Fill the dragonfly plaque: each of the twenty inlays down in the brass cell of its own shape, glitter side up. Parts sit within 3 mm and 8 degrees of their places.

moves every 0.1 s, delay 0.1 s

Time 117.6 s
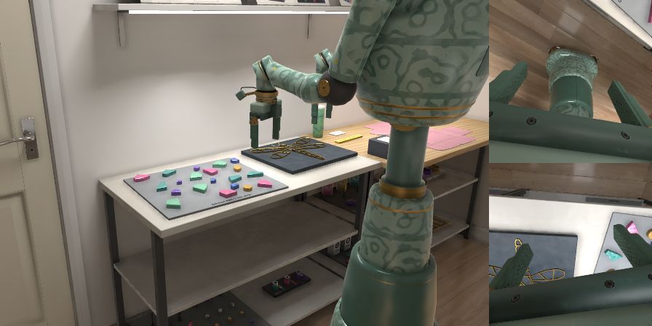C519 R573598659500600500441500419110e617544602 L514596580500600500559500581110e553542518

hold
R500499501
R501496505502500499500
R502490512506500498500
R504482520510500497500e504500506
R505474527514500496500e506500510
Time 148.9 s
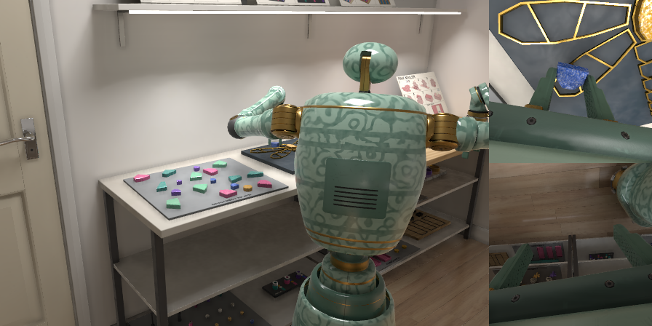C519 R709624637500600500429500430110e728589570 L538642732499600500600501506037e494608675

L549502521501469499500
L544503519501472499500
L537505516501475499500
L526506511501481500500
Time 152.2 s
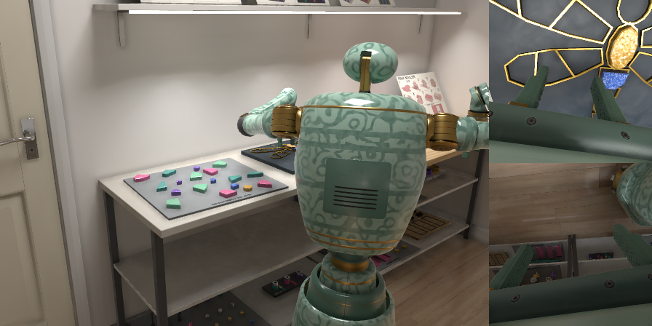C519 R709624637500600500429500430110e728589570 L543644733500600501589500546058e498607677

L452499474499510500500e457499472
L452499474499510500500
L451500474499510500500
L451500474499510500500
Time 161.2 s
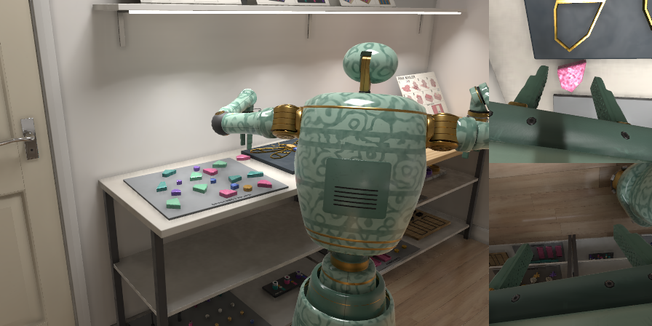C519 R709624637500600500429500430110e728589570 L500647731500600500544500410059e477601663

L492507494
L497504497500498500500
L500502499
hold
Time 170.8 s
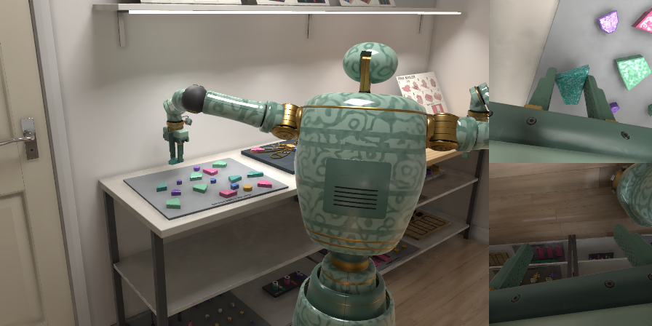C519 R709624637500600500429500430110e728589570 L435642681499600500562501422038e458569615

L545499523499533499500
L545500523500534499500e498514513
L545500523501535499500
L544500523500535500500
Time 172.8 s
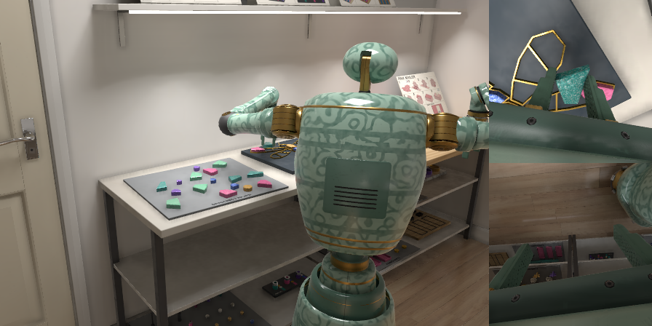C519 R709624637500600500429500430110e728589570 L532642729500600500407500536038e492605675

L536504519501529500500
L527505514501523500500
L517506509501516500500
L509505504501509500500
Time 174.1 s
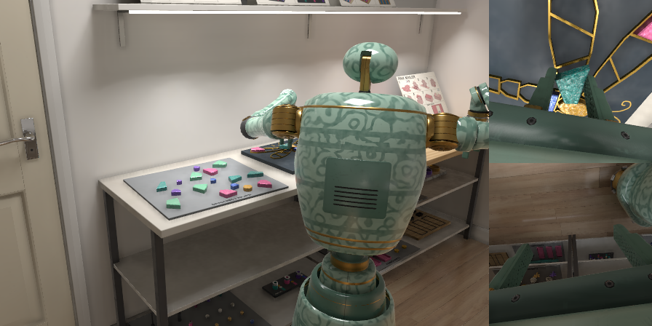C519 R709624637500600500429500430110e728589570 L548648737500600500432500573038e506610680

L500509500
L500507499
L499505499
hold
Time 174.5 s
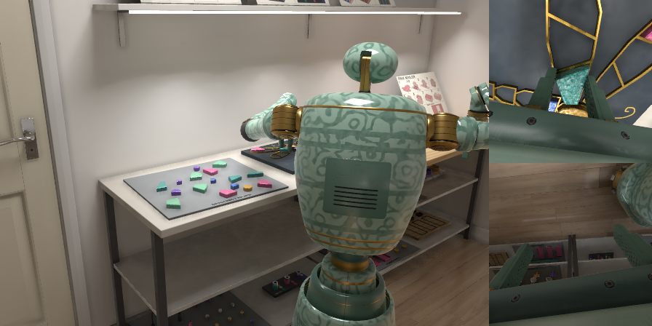C519 R709624637500600500429500430110e728589570 L548651737500600500432499573038e507612679

L500501500
hold
hold
L500500500500499500510
L500500500500499500505
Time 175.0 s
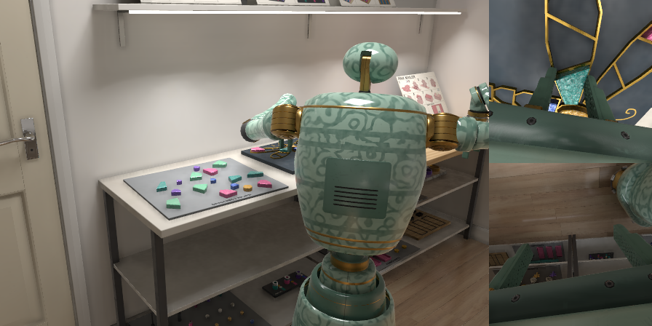C519 R709624637500600500429500430110e728589570 L548651737500600500432500573040e507612680

hold
hold
L500495499
L500488499
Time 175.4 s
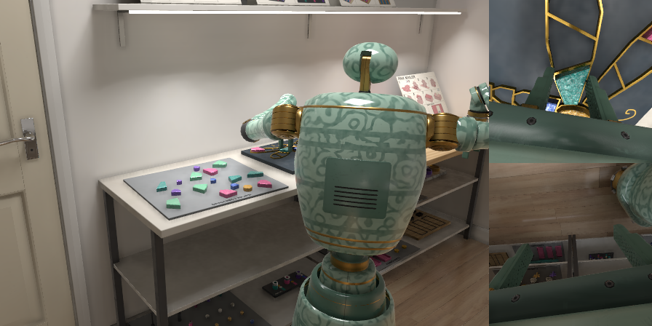C519 R709624637500600500429500430110e728589570 L548651737500600500431500573043e507612680

L497483498500499500500
L494482497500496500500
L487485494500491500500
L479489491500487500500
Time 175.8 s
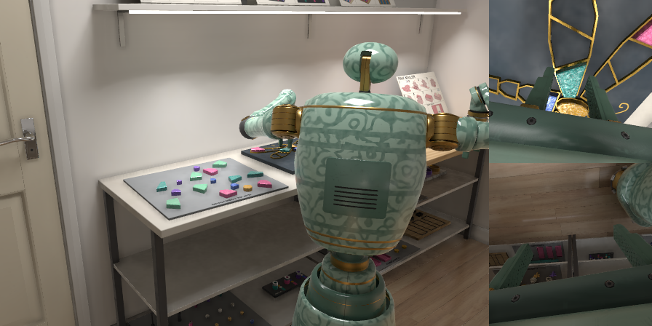C519 R709624637500600500429500430110e728589570 L547646737500600500429500571043e505609680

L471493487500484500500
L464496484500482499500
L460498482499482499500
L460498481499482500500
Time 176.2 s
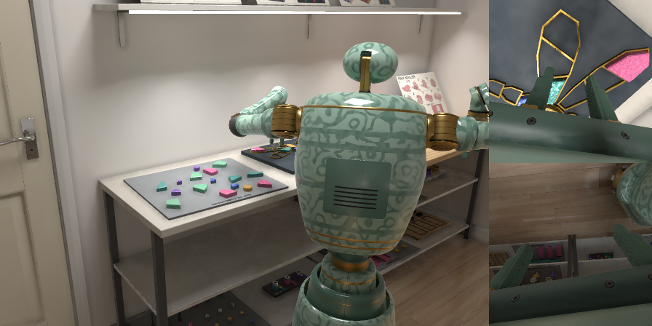C519 R709624637500600500429500430110e728589570 L533642731500600501413500550043e489605672

L460499481500481500500
L460499482500481500500
L460500482499481500500
L460499482499482500500
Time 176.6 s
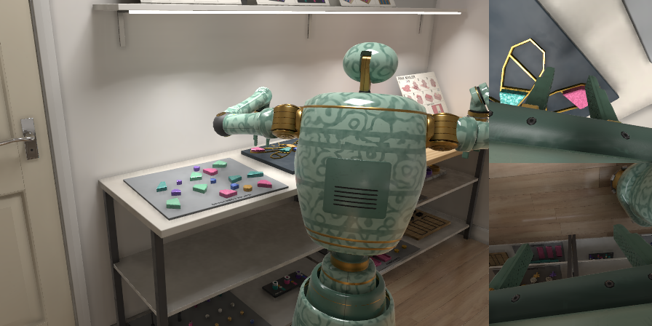C519 R709624637500600500429500430110e728589570 L515642723500600501403500524043e476601661

L460499482500482500500
L460499482500481501500
L460500482500481501500
L460499482500482500500
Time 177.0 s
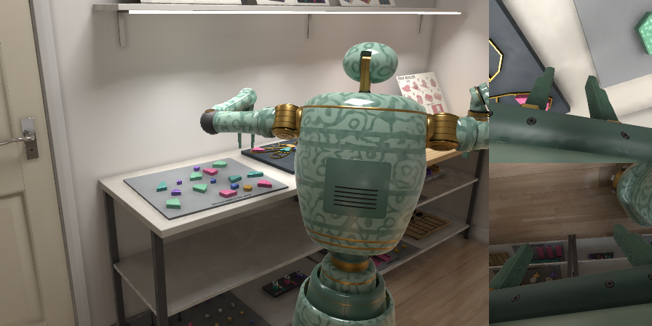C519 R709624637500600500429500430110e728589570 L498642716500600501400500495043e466594649

L460499481500482500500
L460499481499481500500
L460499482499481500500
L460500482500481500500
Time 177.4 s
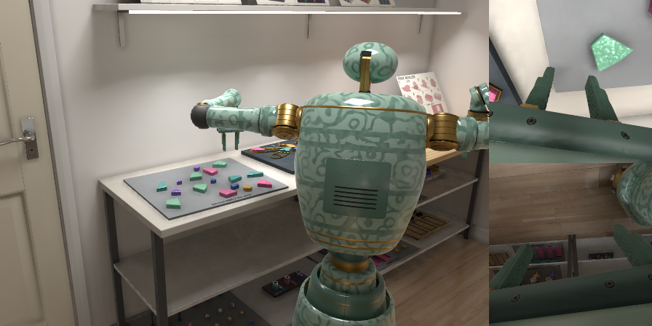C519 R709624637500600500429500430110e728589570 L483642709500600500404500471043e461587640

L460500482500482500500
L459499482500482500500
L460499482500481500500
L460499482500481501500
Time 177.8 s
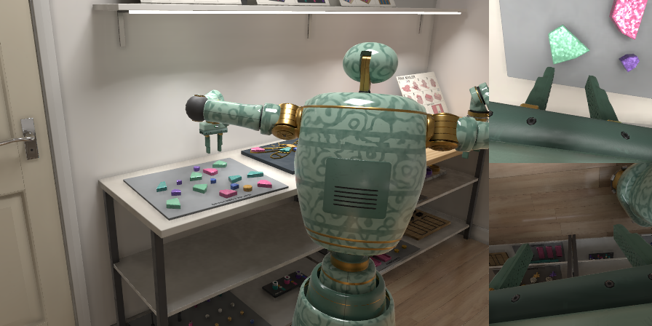C519 R709624637500600500429500430110e728589570 L463642701500600500418500443043e458577628

L460499482500482501500
L460499482500482500500
L463499483500481500500
L468500485500481500500
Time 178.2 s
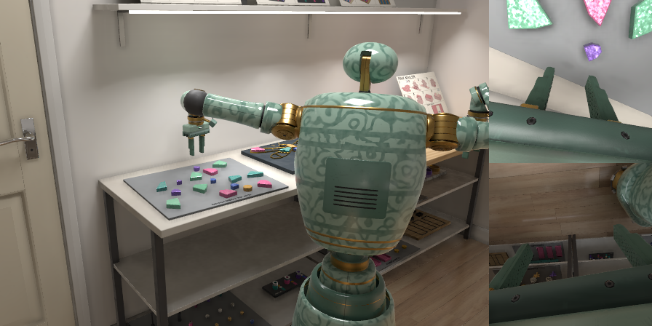C519 R709624637500600500429500430110e728589570 L445642693500600500437500422043e458572623

L475500488500484500500
L483499492500487501500
L491499496500492501500
hold
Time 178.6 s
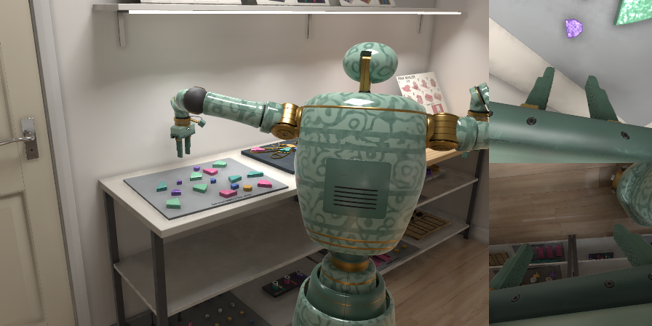C519 R709624637500600500429500430110e728589570 L436642689500600500457500410043e458571622

hold
L501500500500500500500
hold
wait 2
B501499501
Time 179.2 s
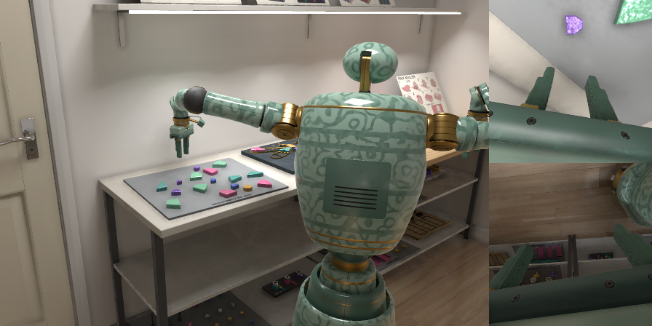C519 R709624637500600500429500430110e728589570 L436642689500600500458500409043e458571622

B504496506
B507492512
B511489518
B515485523
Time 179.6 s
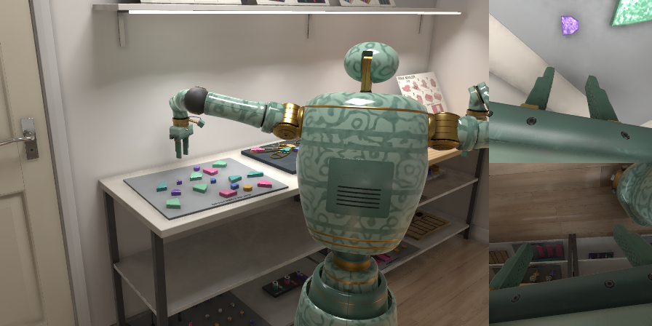C519 R710624641500600500430500428110e730589574 L435642687500600500460500408043e459571621

B519481529
B523478534
B525476538
B527474542
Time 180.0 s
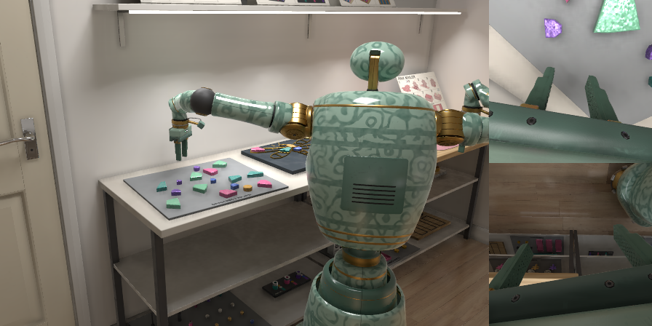C519 R713624662500600500438500421110e741589598 L436642678500600500470500405043e467571614

B529472544
B531471546
B532471547
B531471547
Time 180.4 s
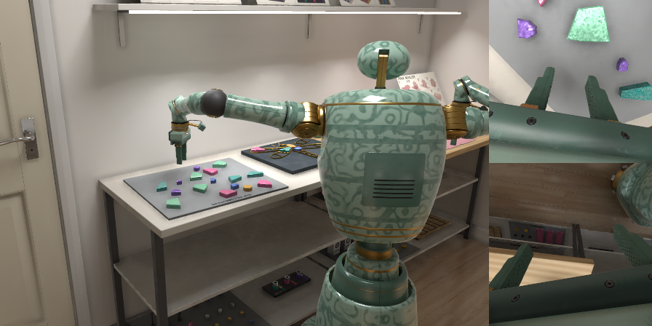C519 R715624685500600500448500414110e749589621 L437642667500600500481500402043e474571609

B530471546
B530471545
B528473543
B526475539
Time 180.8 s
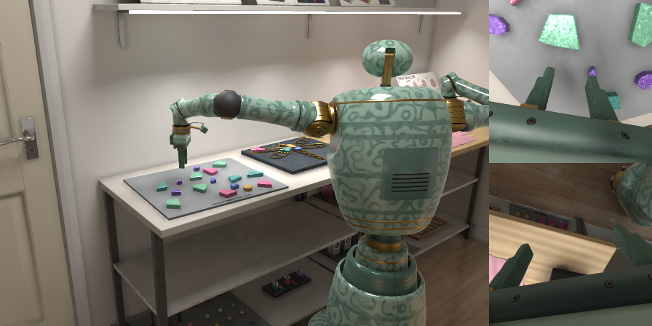C519 R712624714500600500462500408110e756589660 L441642654500600500497500400043e488571601

B523478535
B520481530
B517484526
B513487520
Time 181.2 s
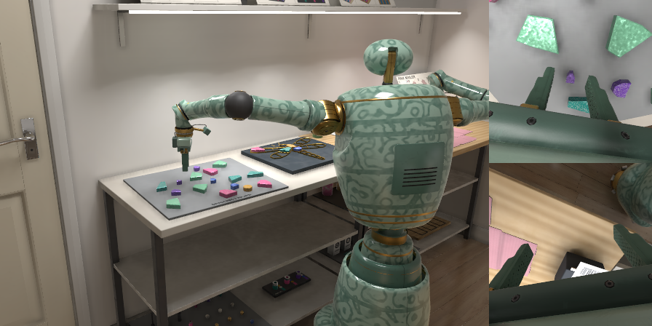C519 R708624732500600500471500404110e757589683 L444642647500600500506500400043e496571598

B509490514
B505495508
hold
hold
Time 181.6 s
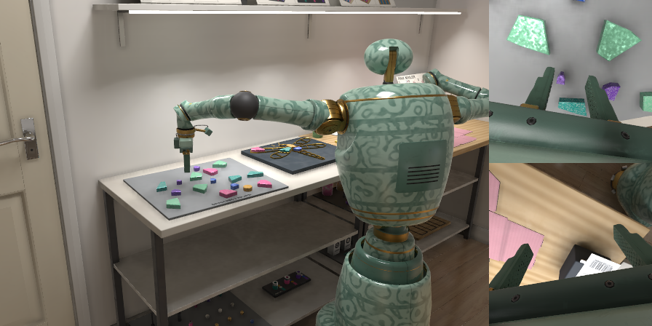C519 R707624737500600500474500404110e757589689 L445642645500600500509500400043e498571598

hold
hold
hold
hold
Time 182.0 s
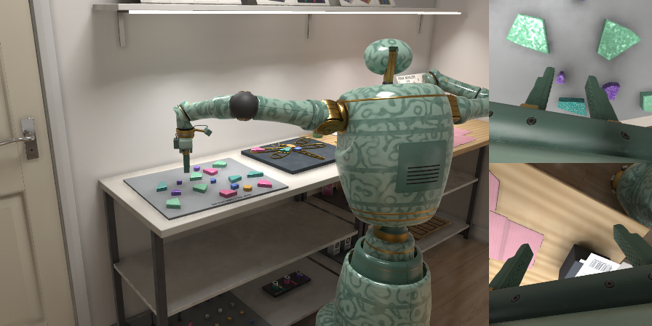C519 R707624737500600500473500404110e757589689 L445642645500600500509500400043e498571598

L484512503
L471523506500499500500
L478520505
hold
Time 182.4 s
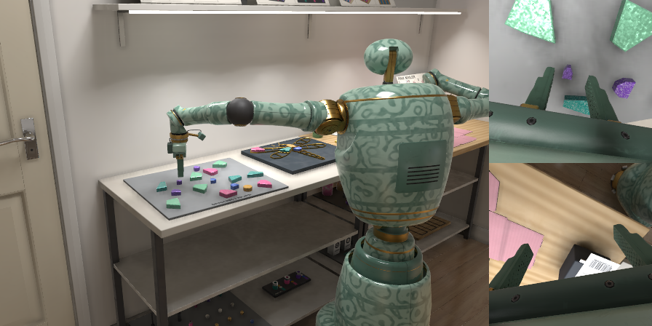C519 R707624737500600500473500404110e757589689 L437648646501600500510500400043e495577603

hold
hold
hold
hold
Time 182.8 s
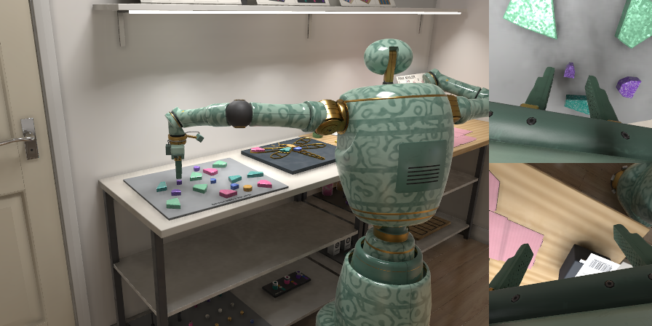C519 R707624737500600500473500404110e757589689 L437649646500600500510500400043e494579605

L500508500500497500487
L500517500500495500500
L500517500
L500510500
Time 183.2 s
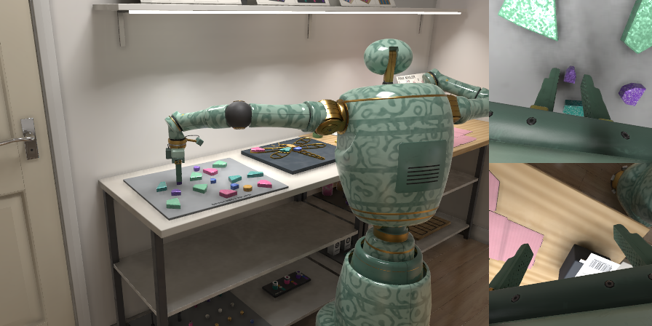C519 R707624737500600500473500404110e757589689 L437653647500600500514500401030e494580605

L500504499
hold
hold
hold
L500499500500500500482
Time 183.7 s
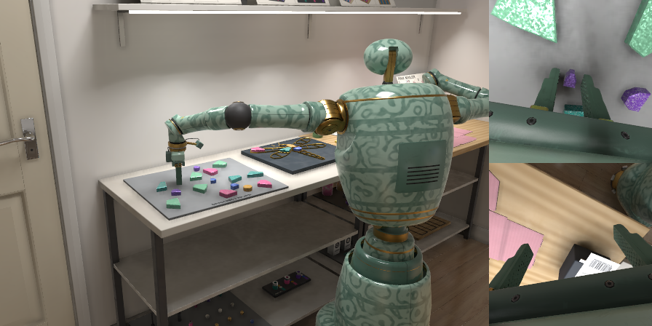C519 R707624737500600500473500404110e757589689 L437655646500600500514500401030e494581606

hold
hold
hold
L501496500
L501490500
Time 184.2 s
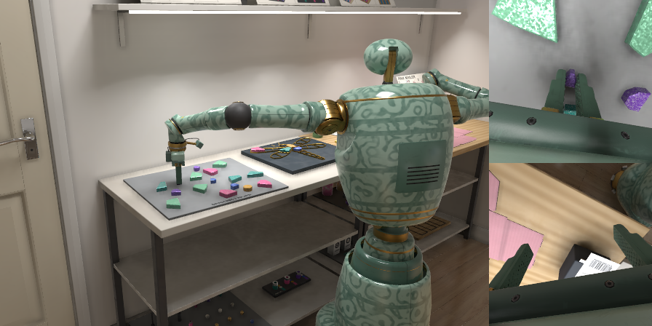C519 R707624737500600500473500404110e757589689 L437655647500600500514500401015e494581606

L503483501500501500500
L507477504500502500500
L514477510500504500500
L523480516500507500500
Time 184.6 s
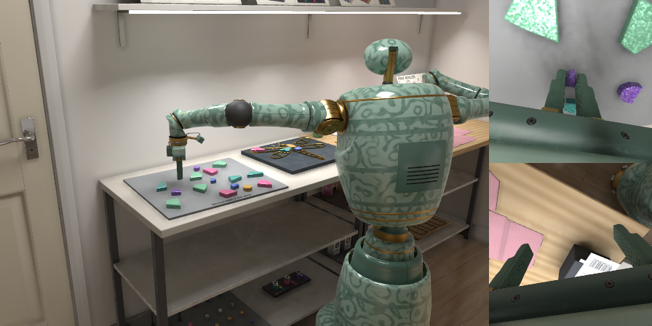C519 R707624737500600500473500404110e757589689 L438649647500600500513500401015e494578604

L533486522500508500500
L541491527500509499500
L545496529500510499500
L547499529501510499500
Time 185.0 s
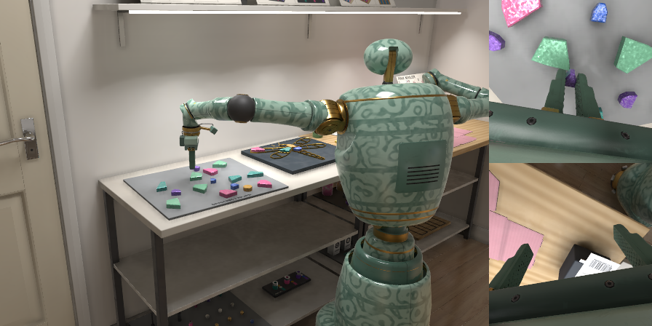C519 R707624737500600500473500404110e757589689 L454642658500600500499500400015e496573601

L547500529501509499500
L548500528500509499500
L548500528500510499500e495510509
L549500527500510499500e494515511
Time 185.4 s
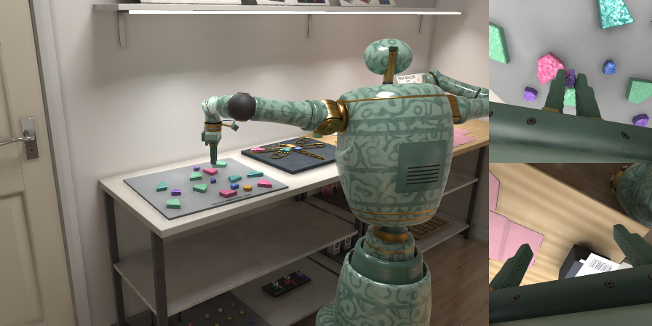C519 R707624737500600500473500404110e757589689 L474642670499600500485500401015e496574603

L549500526500509500500
L549501526500509500500
L549500525501510499500
L549500524500510499500
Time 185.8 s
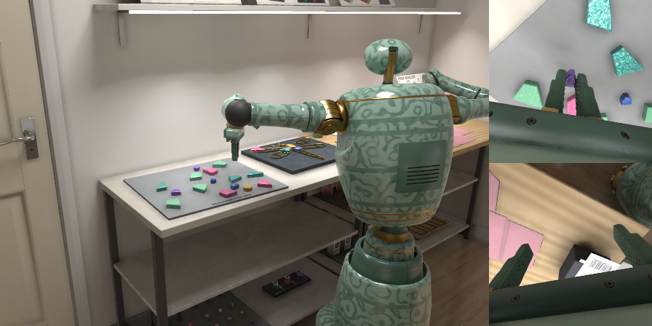C519 R707624737500600500473500404110e757589689 L495642681499600500471500404015e493582610

L549500523500509499500
L550501523500509499500
L550500522500510499500
L550500522500510500500
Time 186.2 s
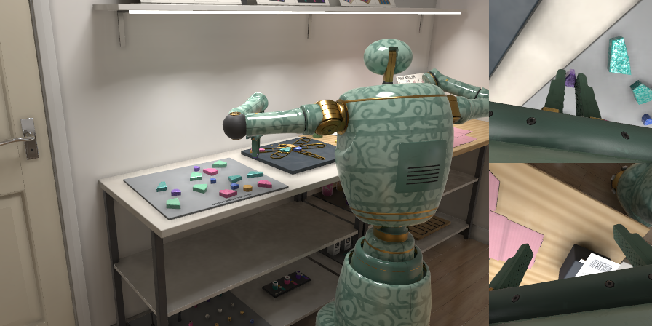C519 R707624737500600500473500404110e757589689 L517642691500600500458500409015e492598626

L551500521500509500500
L551500520500509499500
L551500519500509499500
L552500519500509499500
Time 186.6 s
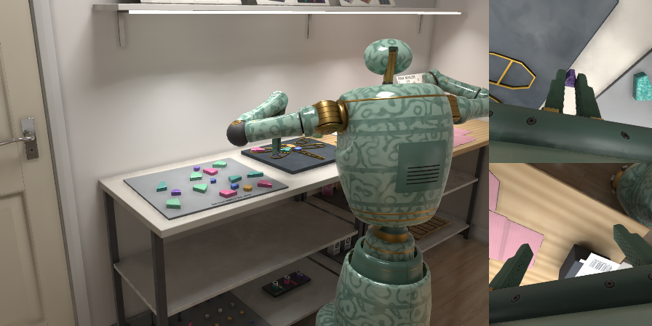C519 R707624737500600500473500404110e757589689 L539642700500600500445500416015e496606648

L552499518500510499500
L552499517501510500500
L552500516501509500500
L552501516500509499500
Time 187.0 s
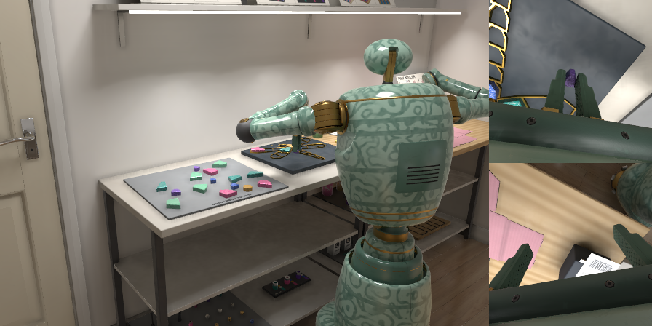C519 R707624737500600500473500404110e757589689 L559642707499600500435499424015e504608664

L548501515500509499500e533506538
L543502512500510499500
L533504508500509499500
L522505505501506499500
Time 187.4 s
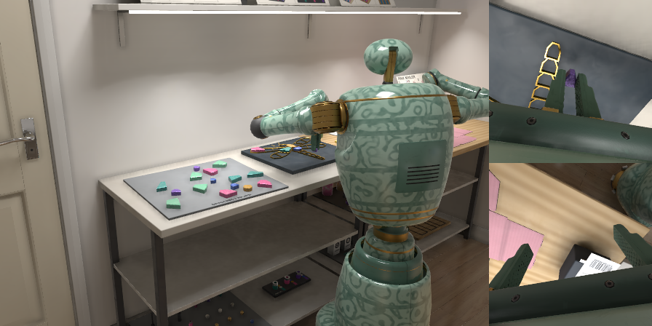C519 R707624737500600500473500404110e757589689 L582643713499600500424499436015e521609683

L511504503501504499500
L504503501
hold
hold
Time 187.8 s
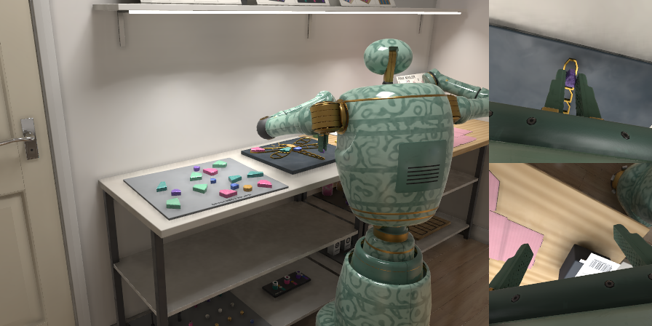C519 R707624737500600500473500404110e757589689 L586645714500600500420500440015e523611685

hold
L499505499500499500500
L499510499
L500514499
